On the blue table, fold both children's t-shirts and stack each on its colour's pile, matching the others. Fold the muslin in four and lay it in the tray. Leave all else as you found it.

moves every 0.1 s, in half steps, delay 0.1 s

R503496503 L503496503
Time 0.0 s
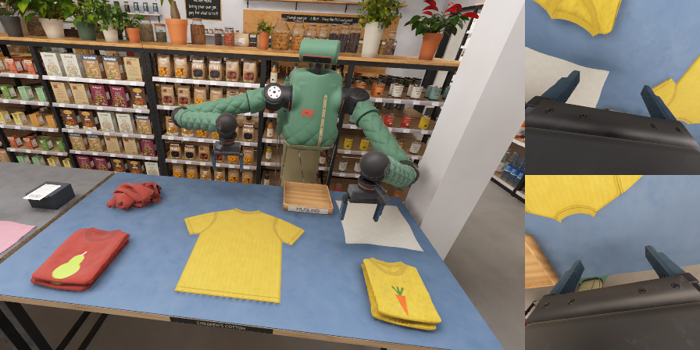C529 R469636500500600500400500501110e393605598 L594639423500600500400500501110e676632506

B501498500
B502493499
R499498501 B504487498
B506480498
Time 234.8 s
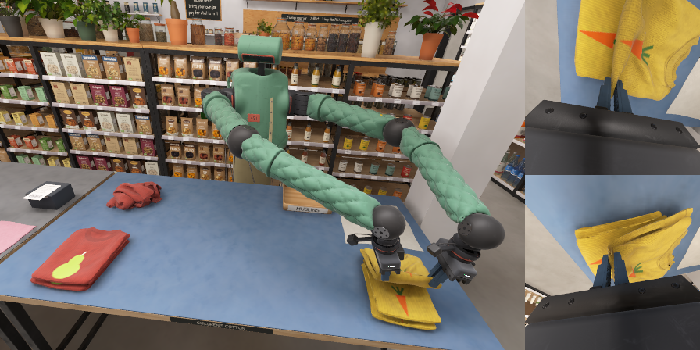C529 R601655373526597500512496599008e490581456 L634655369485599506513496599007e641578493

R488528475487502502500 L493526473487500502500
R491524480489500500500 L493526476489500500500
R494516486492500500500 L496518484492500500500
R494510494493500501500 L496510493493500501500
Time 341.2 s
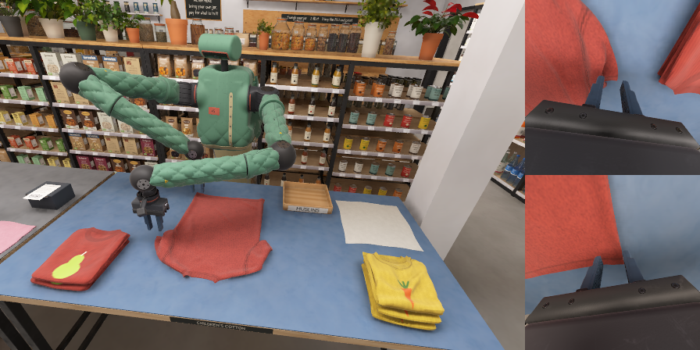C529 R431669502500600500400500509036e328542505 L410662426500600500400500510030e526601476

hold
hold
R506496503 L503496503500498500500
L506496503
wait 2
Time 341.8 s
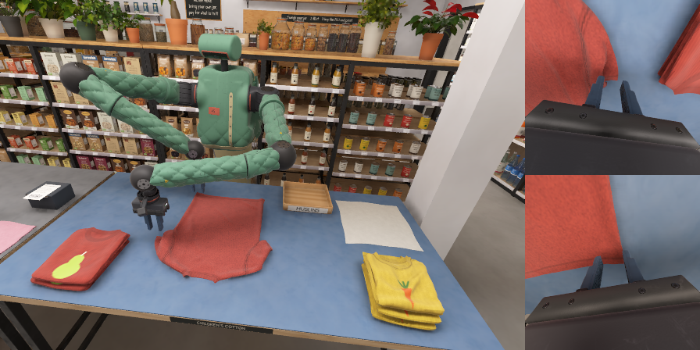C529 R432669502500600500400500509036e328542505 L410662426500600500400500509030e527601476

hold
Le490496499
Le491466494
Le489446492
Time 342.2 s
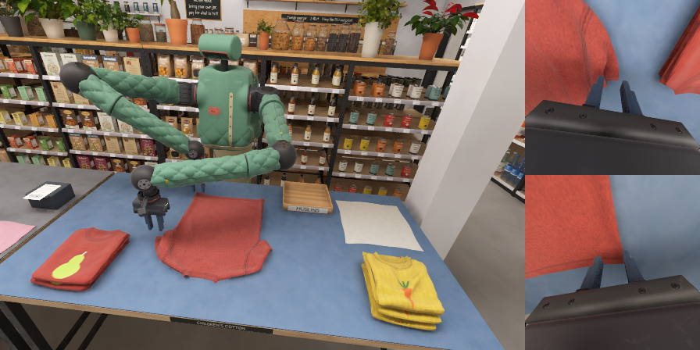C529 R432669502500600500400500509036e328542505 L411662426500600500400500509030e527598476

L501494501e486438492
Le482438493
Le482440496
Le477440495
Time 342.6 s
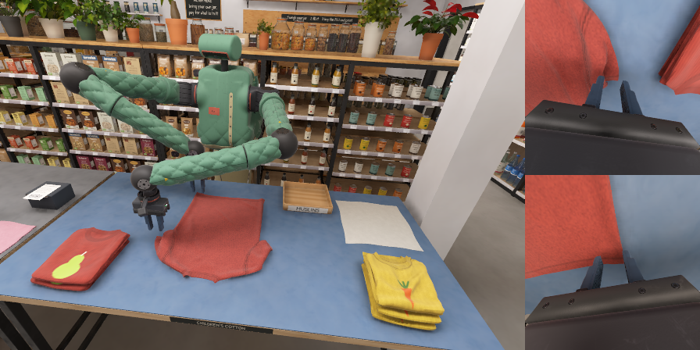C529 R432669502501600500400500509036e329542505 L411662426500600500400500509030e525582474

Le472442497
Le475448500
Le469448500
Le472468500
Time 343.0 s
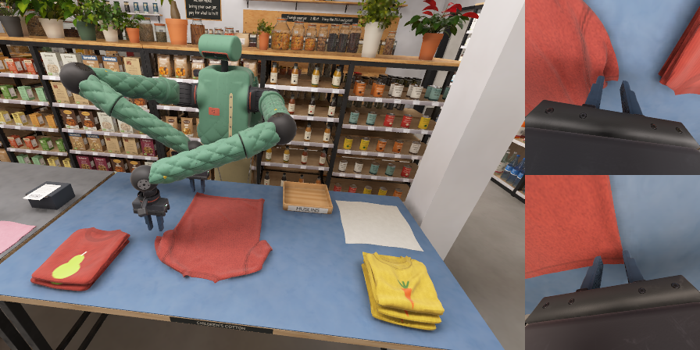C529 R432669502501600500400500509036e328542505 L411662426500600500400500509030e521567474

hold
hold
hold
R503500503 L501500501500498500500
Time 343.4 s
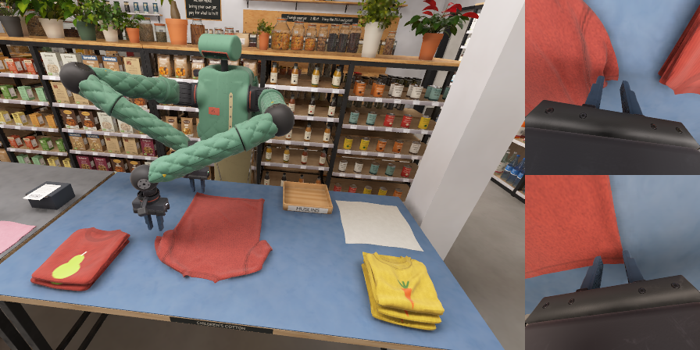C529 R432669502501600500400500509036e329542505 L411662426500600500400500509030e521565475

R503502503 L500504503499494499500
R503504506 L497510503499488499500
R503508506 L494514503500484497500
R506510506e499524493 L496518504500482497500
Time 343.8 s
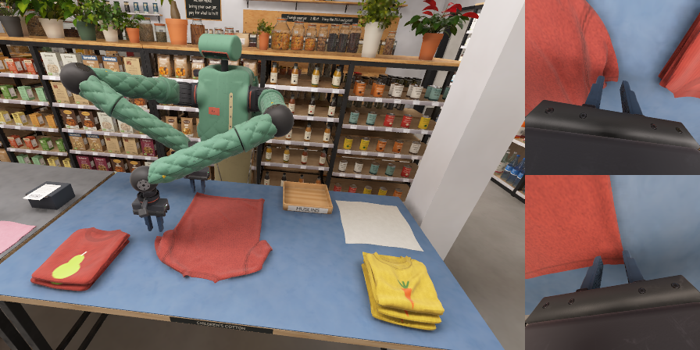C529 R432670503501600500400500509036e329544504 L410664426501600500400501502030e518566474

R504510504e491536494 L496520504500480497500
R503510506e487542496 L499520504500480497500
R503510506e490542496 L500520503500480497500
R503510506e496534496 L503520503500484497500
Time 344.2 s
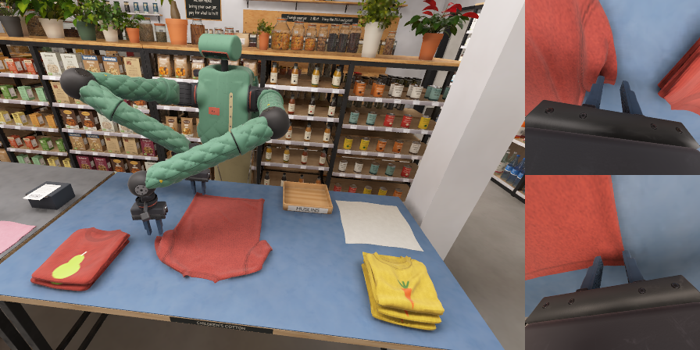C529 R432673503501600500400500509036e328548504 L409668427504600501401504490030e516568474

R503510503e501524496 L503520503500490497500
R503510503e501518496 L503520503
R503510503 L503520503
R503510503 L504518504
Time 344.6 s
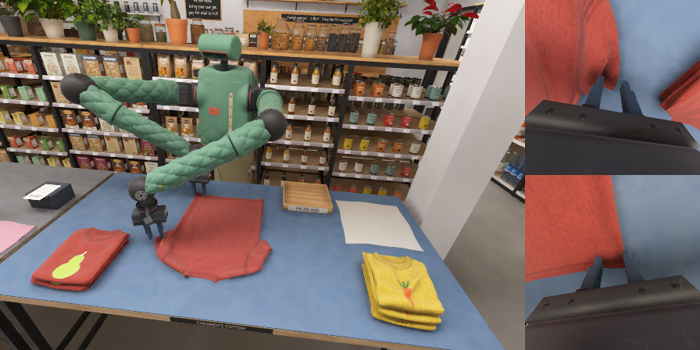C529 R433676504500600500400500509036e327553503 L409674427505600501402506481030e514571474

R501510504 L504516504
R500508503499500501497 L506512503
R501504501499500501509 L506508503
hold
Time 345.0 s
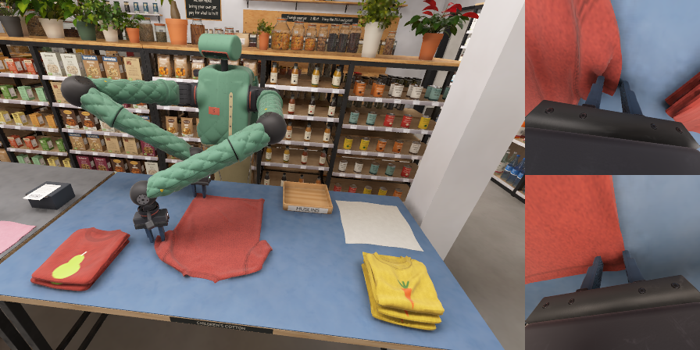C529 R432678504500600500400500509035e327554502 L410678427505600501402505482030e514573474

L501502501
L501502501
hold
hold
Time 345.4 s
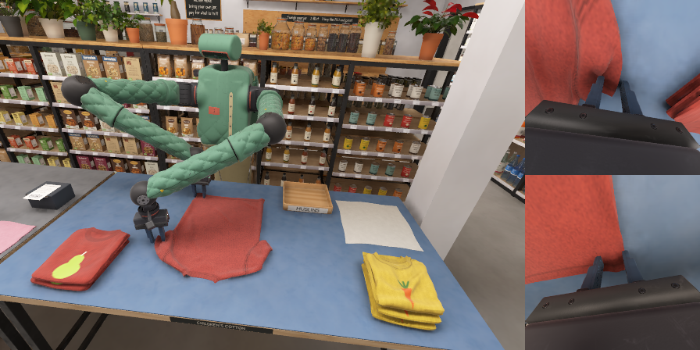C529 R433678504500600500400500509035e327554502 L410678427506600501402506482030e514573474

hold
R504502501500500500495 L504502501499500501495
R507502501500500500490 L506502503499500501491
R507502501 L507502504
R508502500501500501492 L506502503501500501496
R508502500 L506502503
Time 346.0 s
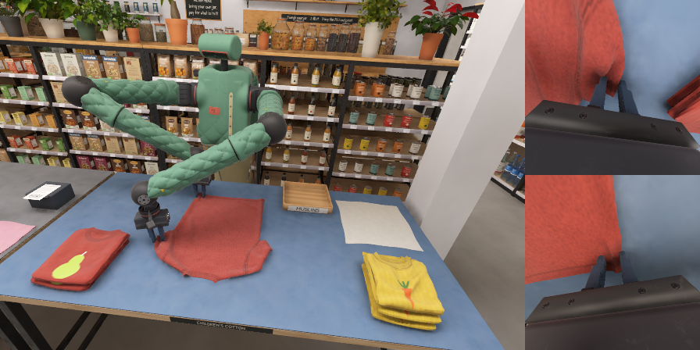C529 R433678504500600500400500509018e328554502 L410678427506600501402506481018e515573474

R507502501500500500494 L506502503500500500495e492510500
R507502501 L507502504
R507502501500500500494 L507504504499500501494
R511502500500500500494 L511502503500500500494
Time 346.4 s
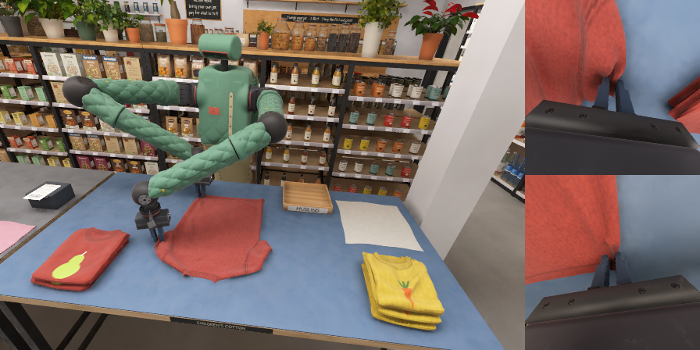C529 R435678503501600500400501509004e329555501 L411678427506600501402506481005e515572474

R514502500 L513504504
L510504504501500501495
hold
R503502503
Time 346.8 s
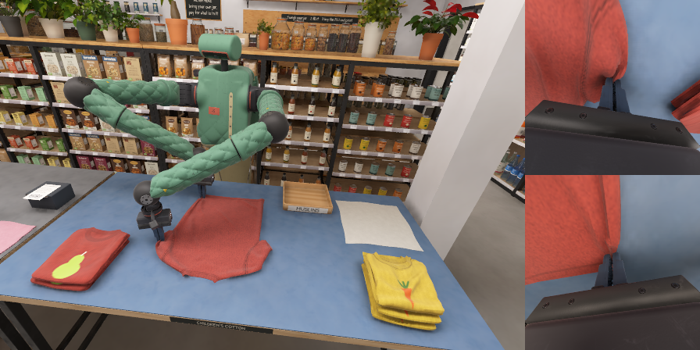C529 R436678503501600500400501509004e331555501 L412678428505600501402505481002e516572474

hold
hold
R503500503500500503500 L501500501
R503498503500500506500 L497494500499500501500
R501498501500500506500 L493484496
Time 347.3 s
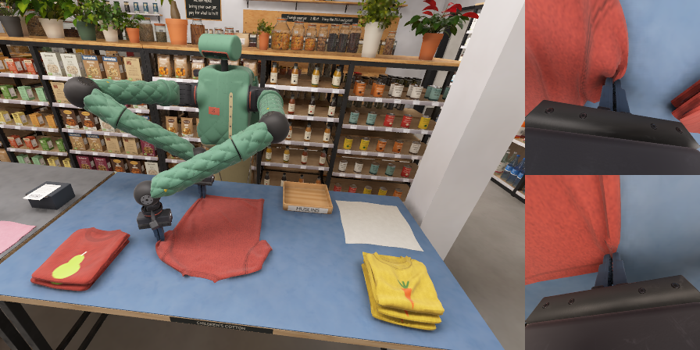C529 R437678503499600500400499509004e332554500 L412677427505600501402505481002e516572474

R501494501500500506500 L489472494499500504500
R503492503501500507500 L486460492499500507500
R504492501501500507500 L489452489499502507500e494496500
R506490503500500508500 L498444487499504510500e510490501
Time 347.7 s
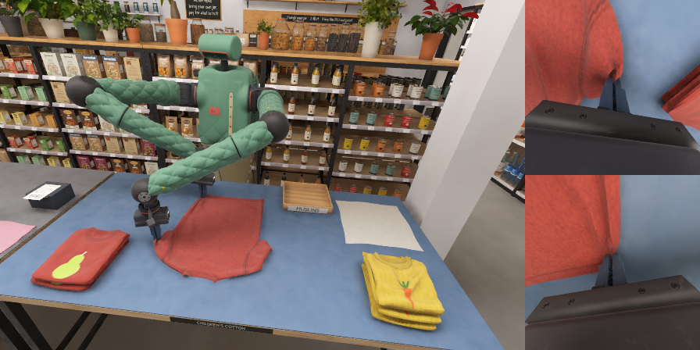C529 R437677503495600501401495509004e335552499 L409672425502600500402502481002e517569474

R506488503500500508500 L510440487499508513500e524490501
R507488501501500510500 L527440487500512514500
R510488501502500513500 L539438486500514514500
R513486501500500514500 L548448488500514514500
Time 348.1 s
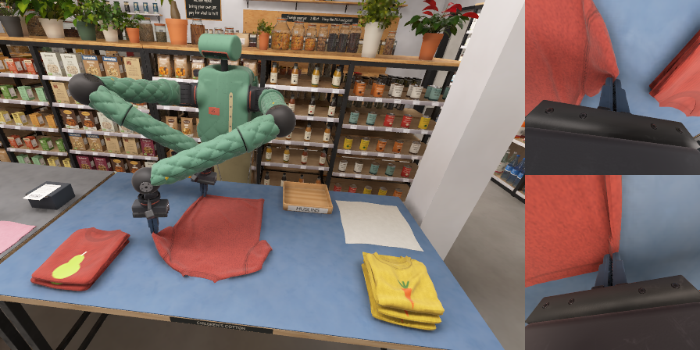C529 R438675503488599501401488509004e342550497 L412659422493600500401493488002e527565475

R514484500500500514500 L548458491500516514500
R514484500502500516500 L545468494502518513500
R516486501502500516500 L545472494500520511500e548514508
R520486500502500516500e558490484 L547476495500522508500
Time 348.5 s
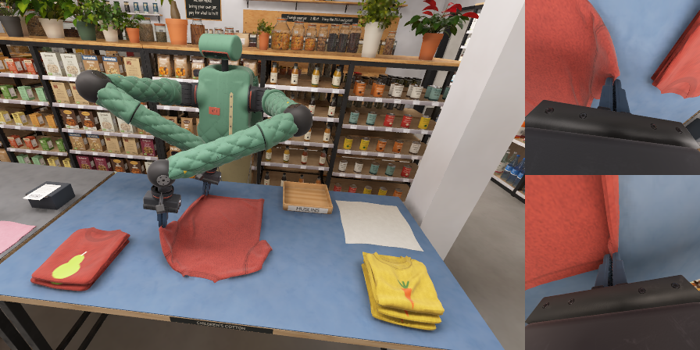C529 R440672503479598502403479509004e349547495 L421652420484599502401484499002e538565477

R523486500503500517500 L547478498500522508500
R523486500502500518500 L548482497499522510500
R523488500502500518500 L548486497500520511500
R523490500502500518500 L548490497501520510500
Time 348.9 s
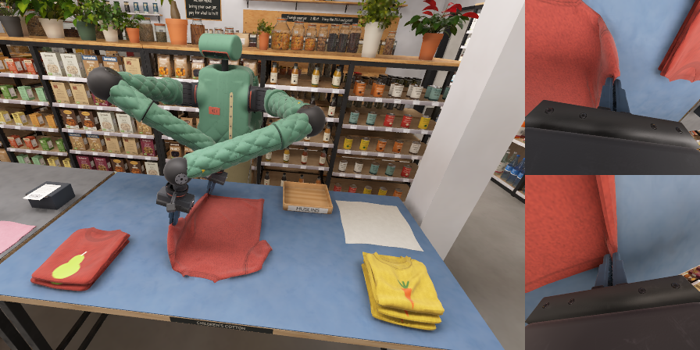C529 R445670502466594503406466509004e362543492 L432648419478597504404477515002e551566480

R523494500502500518500 L547494498500522508500
R523496500502500518500 L547502498500522508500e528528508
R520498500500500517500 L545506497503522508500
R517500500502500516500 L547514495503522508500
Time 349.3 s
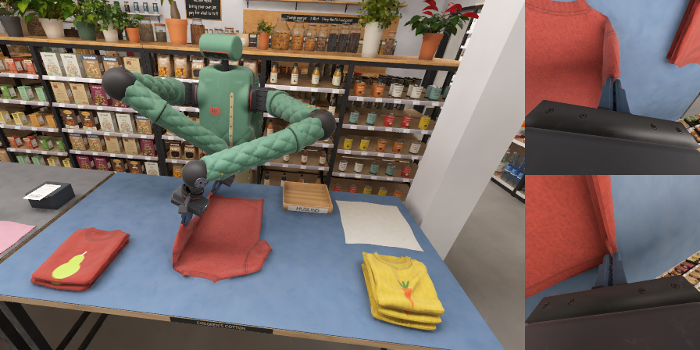C529 R451669502452588504413452508004e379544489 L444648418471595509410470531002e563571484

R514500500502500516500 L548520497503522508500
R513502501502500516500e555512492 L547526498503520508500
R513504501500500514500 L545526497501520510500
R510504501502500513500 L544530498501522510500
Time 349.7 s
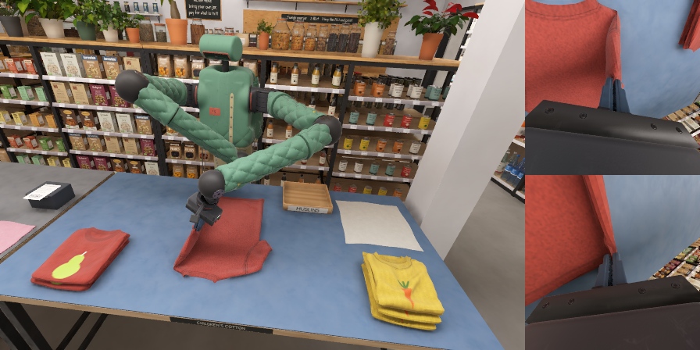C529 R454669502443582505418443507004e388544488 L453652417467593516417464543002e569577486

R506506503500500511500 L540534500503522508500
R503504503500500511500 L537538500501522507500
R501504501501500510500 L537542500501522507500e500536503
R501504501501500507500 L534542500501520507500e494536500
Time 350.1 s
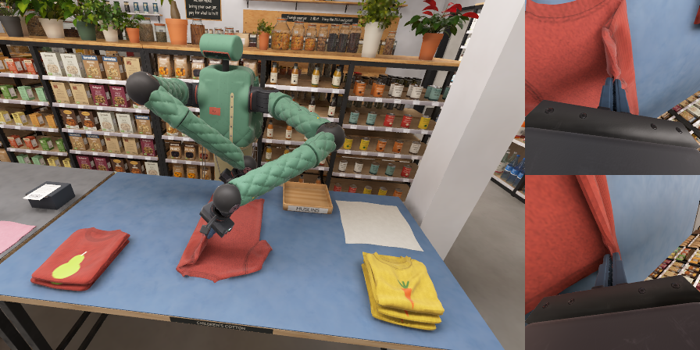C529 R456671502435576506424435507004e397546488 L463661416464590524429457556002e574586489

R501504501500500506500 L530540498501518504500
R500504503500500506500 L521536501500514503500
R500504503500500506500 L516528501500512503500
R499502501500500506500 L510518501500508503500
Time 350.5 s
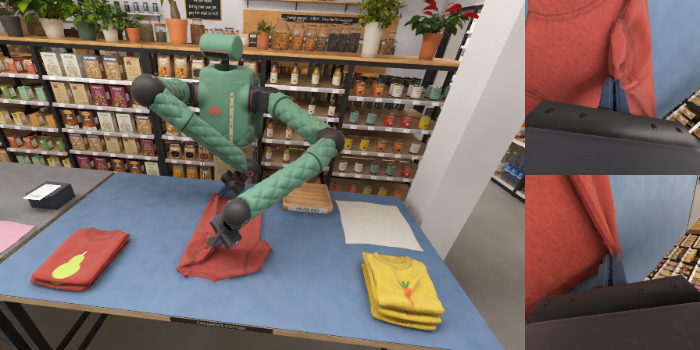C529 R456672501432573506427432507004e400548487 L469669416464589529438454563002e575590489

R499500501500500506500 L504508501
L503502503500502500500
L500498503
R497498503
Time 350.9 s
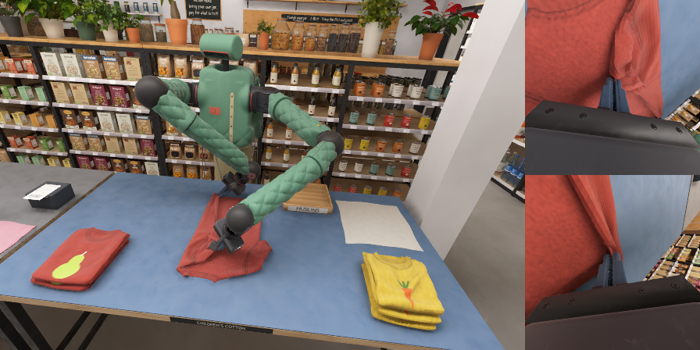C529 R456673501429571506430429507004e402549487 L471672416464588530441453566002e575593490

hold
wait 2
R497498503 L497496503
R496498501 L494496503
hold
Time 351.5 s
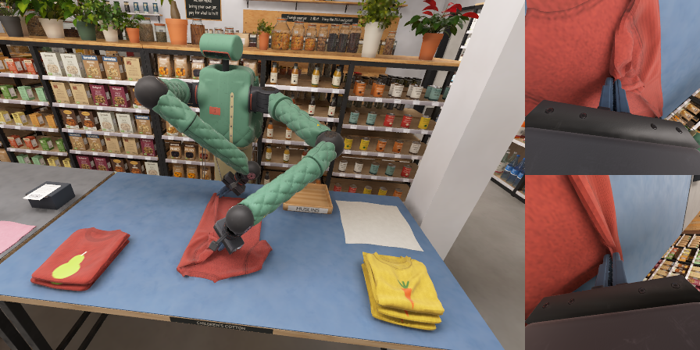C529 R456673502430571506430429507004e402549487 L471672416464588531441453566002e574593489

hold
hold
L503492500499498501500
L507488499497498503500
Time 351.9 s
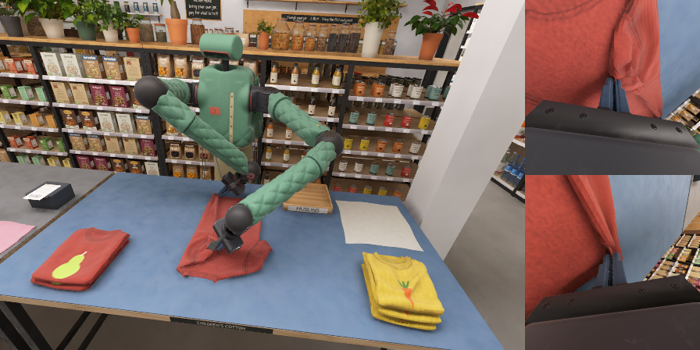C529 R456673501430571506430429507004e402549487 L470672416464588530441453566002e575593490

L511488500497496506500
L513490498496494507500
L517492497496494507500
L517494497496496507500
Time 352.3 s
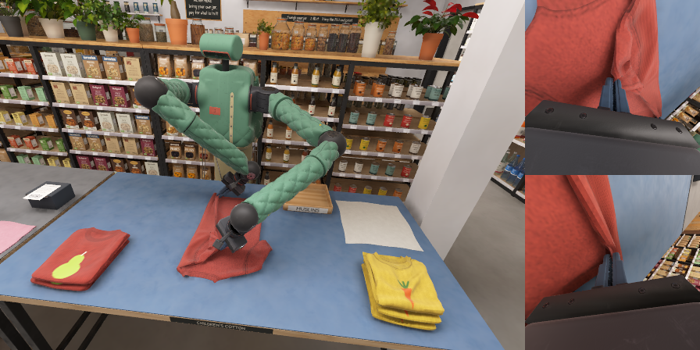C529 R456673501430571506430429507004e402549487 L473670415459587527440452565002e580593492

L516502496e499512501
L518508496e494510497
L516510496
L514510497
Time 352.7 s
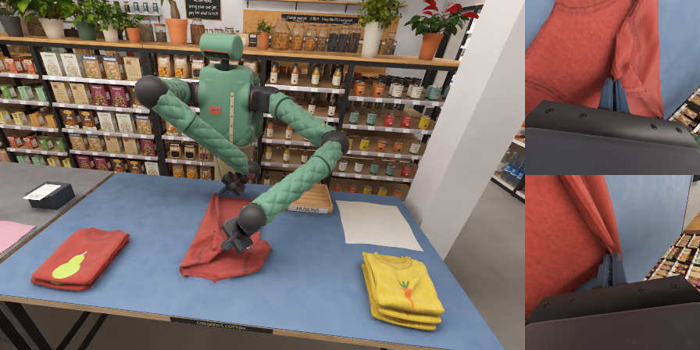C529 R456673501430571506430429507004e402549487 L477671414456586525441451565002e581593493

hold
hold
hold
hold
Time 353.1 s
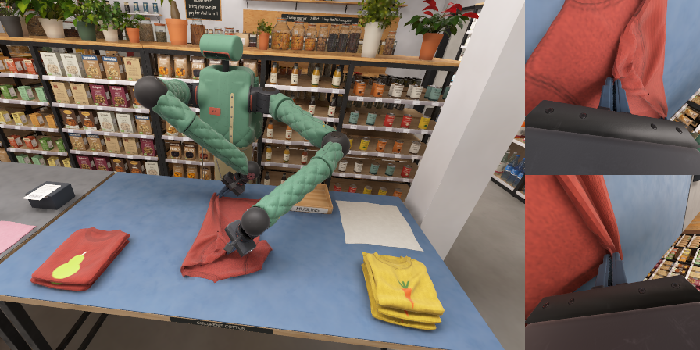C529 R456673501430571506430429507004e402549487 L479673413457586525441452565002e582594494

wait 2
L494494503
R497498503 L490490504
L484484504
R496496504 L479480507
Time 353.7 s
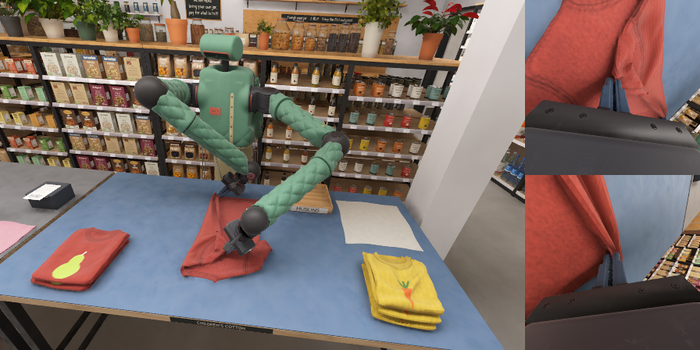C529 R456673501430571506430429507004e402549487 L478672413457587525441452565002e582594494

R496496504 L476482507
R494498503 L473486507
L473490507
R496498501 L472492509
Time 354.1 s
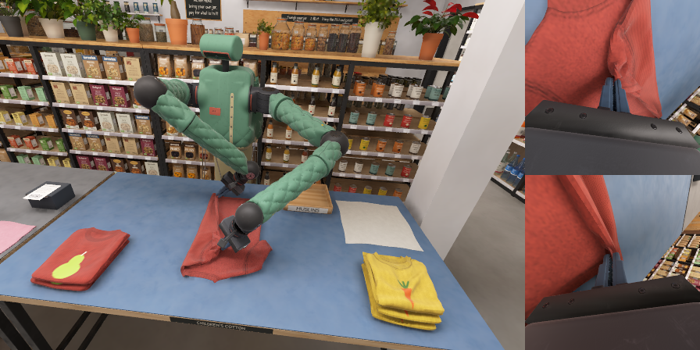C529 R455673502430571506430429507004e401549487 L472669415457587525441452565002e579593492

L469494512e470506485
R496496504 L469498512e470506485
R496498504 L479502507
L492508506
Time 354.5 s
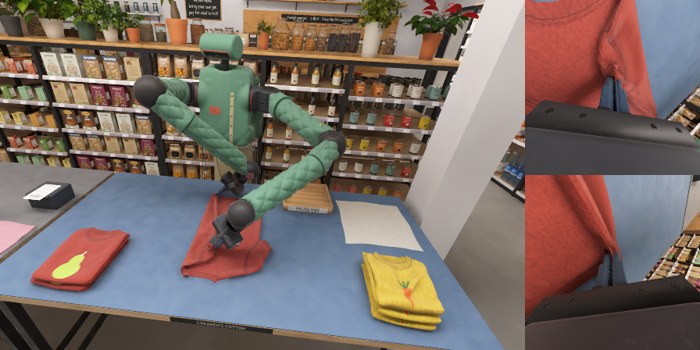C529 R455673502430571506430429507004e401548487 L467669416457587525441452565002e577592491

R497496500 L500510503
L501510501
L501506501
hold
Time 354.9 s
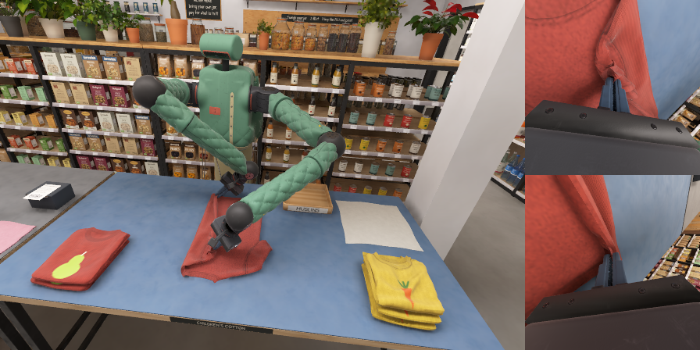C529 R454673501430571507430429507004e401548487 L466672416457586525441452565002e577594491

hold
hold
L494488503500496497500
L489476503500492494500
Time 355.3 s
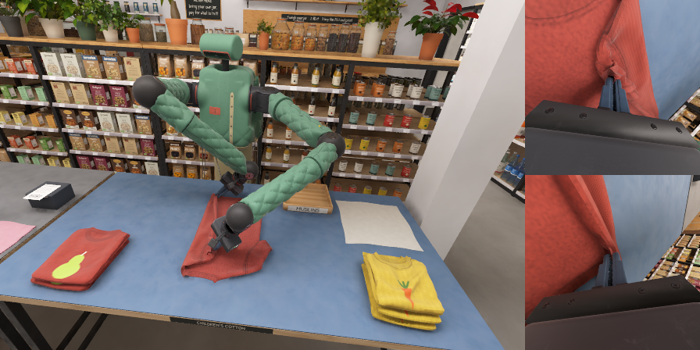C529 R454673501430571507430429507004e401548487 L466672416457587525440452564002e577594491

L480460503499488490500
L472450503497484486500e473464482
L463444503497480483500e469454480
L459444505498478482500e462454479
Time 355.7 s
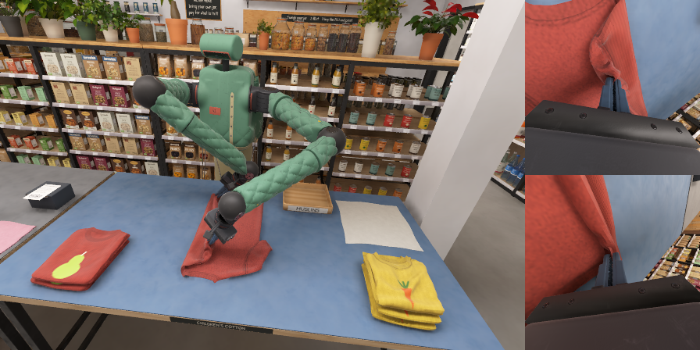C529 R454673502430571506430429507004e400548487 L461662416463591519428459557002e574585488

L456448505498476482500
L453452505497478483500
L448458507497480483500
L443458506496480482500
